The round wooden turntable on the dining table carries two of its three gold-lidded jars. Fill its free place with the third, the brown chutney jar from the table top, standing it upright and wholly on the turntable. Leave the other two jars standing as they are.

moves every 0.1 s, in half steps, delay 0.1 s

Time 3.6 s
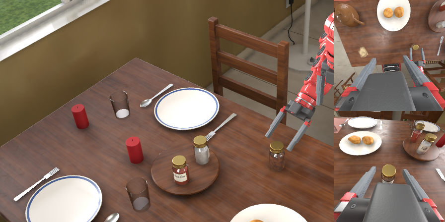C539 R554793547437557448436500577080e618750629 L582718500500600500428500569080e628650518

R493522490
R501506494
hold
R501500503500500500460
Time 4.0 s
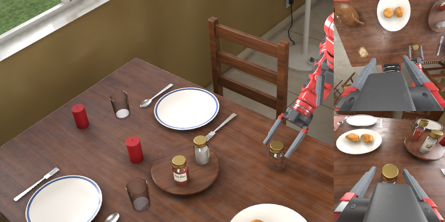C539 R552797545437557448436500577080e618752626 L582718500500600500428500569080e628650518

R502500501500500500460
R502498501500500500460
hold
R502498501500500500466
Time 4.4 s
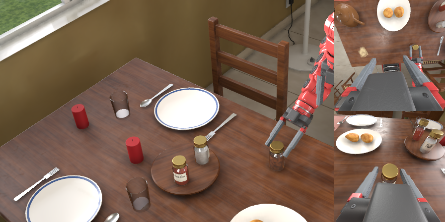C539 R552797545437557448436500577057e618753626 L582718500500600500428500569080e628650518

hold
R502498501
hold
hold
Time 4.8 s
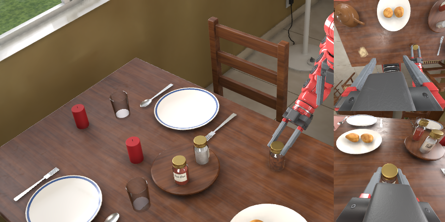C539 R552797545437557448436500577043e618753626 L582718500500600500428500569080e628650518

hold
R502484501
R497468501
R481440502499502502500
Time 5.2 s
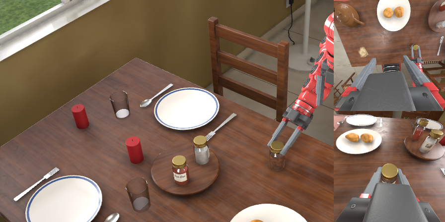C539 R552796546437558448436500577043e618752626 L582718500500600500428500569080e628650518

R465420504499504502500e458456500
R441404508499508502500e443444494
R418402511499512502500
R399404513499514502500
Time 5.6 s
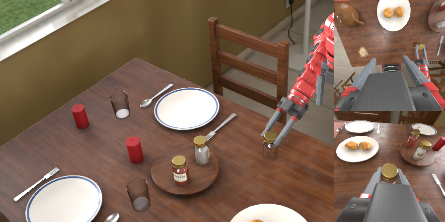C539 R545783547435557450439500579043e612746627 L582718500500600500428500569080e628650518

R389408515499514502500
R386412518499512502500
R382414518499514502500
R382420518500514500500
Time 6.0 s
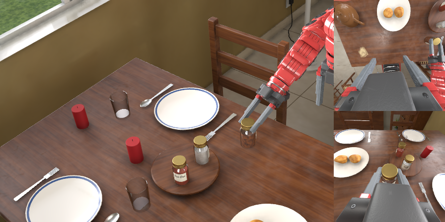C539 R526769549432557455445500583043e601736623 L582718500500600500428500569080e628650518

R381420515499514502500
R379426519501514503500
R377428518501514503500
R377428518501514503500
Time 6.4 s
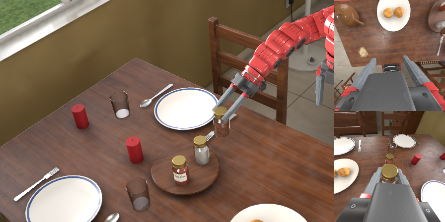C539 R505757552429557460451500587043e590727616 L582718500500600500428500569080e628650518

R377432518499516502500
R377436518501516503500
R377442518502516501500e434420404
R385452515502514501500e427412411
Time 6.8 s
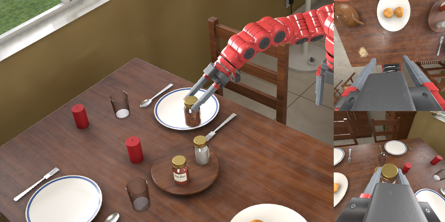C539 R482746556425557465458501591043e579717604 L582718500500600500428500569080e628650518

R395458513502512501500e423402429
R418466506e430404450
R446474502504504502500e447418467
R474482499
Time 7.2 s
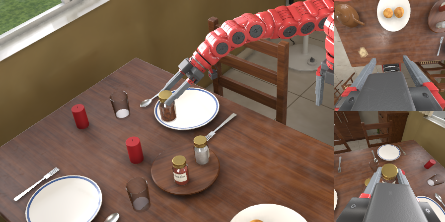C539 R464741558423557470464501593043e567702593 L582718500500600500428500569080e629650518

R492488498
hold
hold
hold
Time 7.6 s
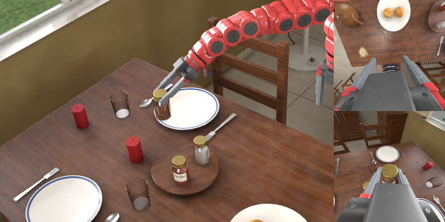C539 R461739558423557471465499594043e563696591 L582718500500600500428500569080e629650518

hold
hold
R506496501
R509496500
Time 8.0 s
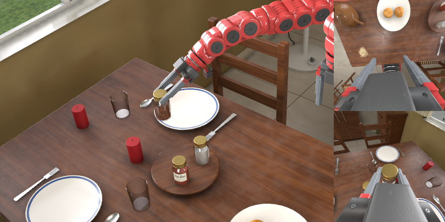C539 R461740558423557471465499594043e563696591 L582718500500600500428500569080e628650518

hold
hold
hold
hold
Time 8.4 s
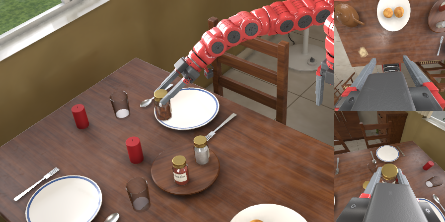C539 R462740558423557471465499594043e564697591 L582718500500600500428500569080e629650518

R504500502 L505502503
R504510502e494504495 L505512503e498522499
R504524502e494518495 L506526501e498536499
R504538500e495532496 L506542501e498548499
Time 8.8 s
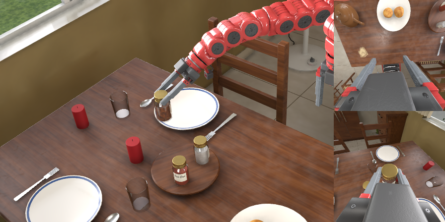C539 R462741558423557471465499594043e564697591 L582720500500600500428500569080e628650518

R504550500e495540496 L508554502e498554499
R504552500e495542496 L507556503e498554499
R504548502e495540496 L506548501e497550501
R505546503e495542496 L506548501e496550500
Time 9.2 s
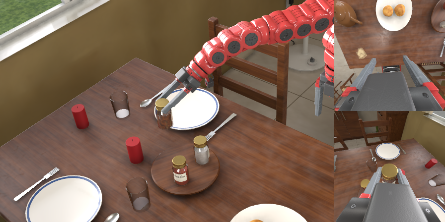C539 R462750558423557471465499594043e564705591 L582729500500600500428500569080e629659518

R505544503e495540496 L506544501e496548500
R504544502e495538496 L505546503e497548501
R504544502e495542496 L505546503e497548501
R504548502e495544496 L505550503e497552501
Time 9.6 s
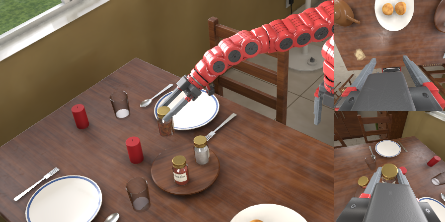C539 R462758558423557471465499594043e564713591 L582737500500600500428500569080e629668518

R504546500e495546496 L506548501e496552500
R504544500e495544496 L506546501e496550500
R504544502e495542496 L506548501e496550500
R504548502e495544496 L505550503e496552500
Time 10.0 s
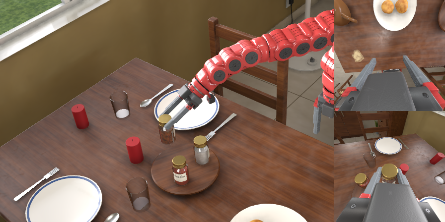C539 R462767558423557471465499594043e564721590 L582745500500600500428500569080e629676518

R504548502e495544496 L505552503e496552500
R504548500e495544496 L504550500e496552500
R504542500e497542497 L504544500e496546500
R504540500e497540497 L506542501e497544501
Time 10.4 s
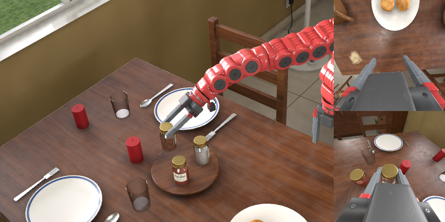C539 R462776558423557471465499594043e563730591 L582754500500600500428500569080e629685518

R504542502e495542496 L505544503e497546501
R504546502e495544496 L506548501e497550501
R504546502e497546497 L504548502e496552500
R504538502e497540497 L504542502e495546502
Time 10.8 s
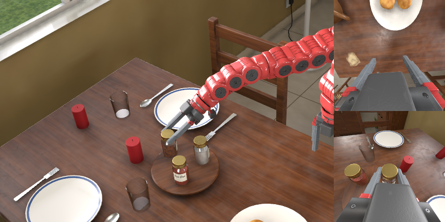C539 R462784558423557471465499594043e563738590 L582762500500600500428500569080e629693518

R504526502e497532497 L505530503e497536503
R504514500e499520497 L506516501
hold
hold
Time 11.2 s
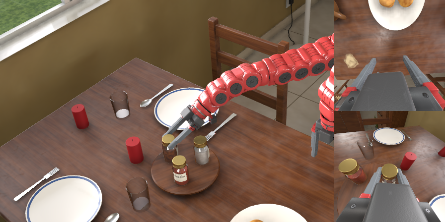C539 R462789558423557471465499594043e564745591 L582767500500600500428500569080e629699518

hold
hold
R504498502500500500513
hold
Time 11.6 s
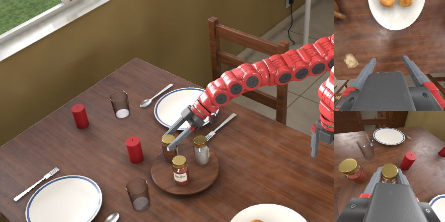C539 R462789558423557471465499594043e564746590 L582768500500600500428500569080e628699518

hold
hold
R504492502500500500524
R505482503
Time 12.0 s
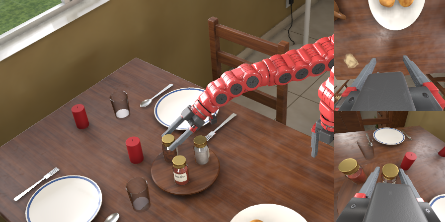C539 R462789558423557471465499594063e564746591 L582768500500600500428500569080e628700518

R508464502
R512436503
R518412504
R523392508
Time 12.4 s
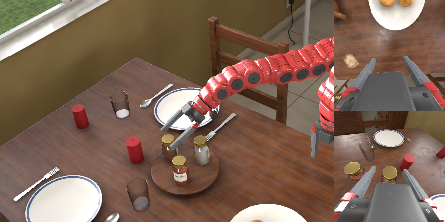C539 R463783558423557471465499593080e565746591 L582768500500600500428500569080e628700518

R523386508
R520402509
R515432505
R510460502
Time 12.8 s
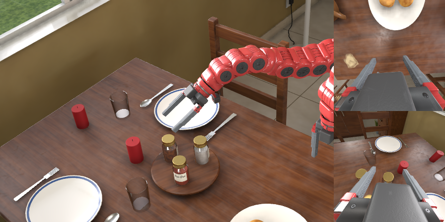C539 R467766560423557471465499594080e566741593 L582768500500600500428500569080e628700518

hold
R504492502
hold
hold
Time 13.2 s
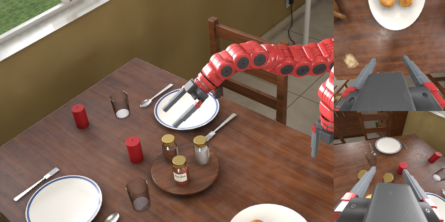C539 R467763560423557471465499594080e566738593 L582768500500600500428500569080e628700518

hold
hold
R502496501
hold
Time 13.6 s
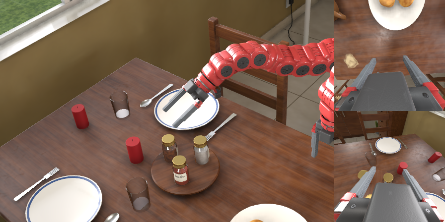C539 R467763560423557471465499594080e566738593 L582768500500600500428500569080e628700518

hold
R502496501
hold
hold
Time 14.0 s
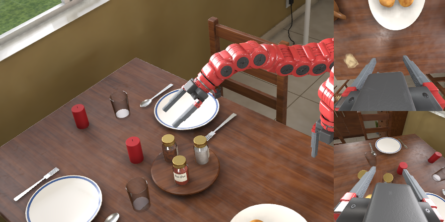C539 R467763560423557471465499594080e566738593 L582768500500600500428500569080e628700518

hold
hold
hold
hold
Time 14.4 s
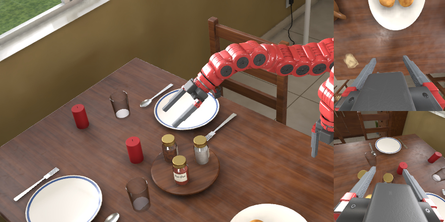C539 R467763560423557471465499594080e566738593 L582768500500600500428500569080e628700518

hold
hold
hold
hold
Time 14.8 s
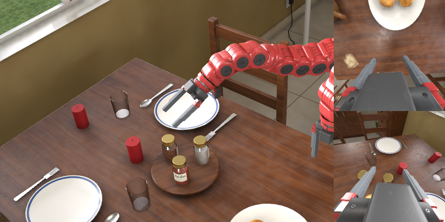C539 R467763560423557471465499594080e566738593 L582768500500600500428500569080e628700518

hold
hold
hold
hold
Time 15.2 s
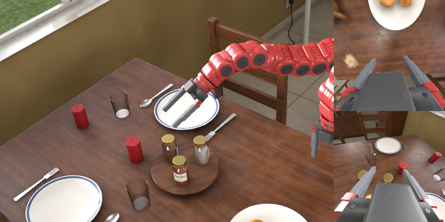C539 R467763560423557471465499594080e566738593 L582768500500600500428500569080e628700518

done
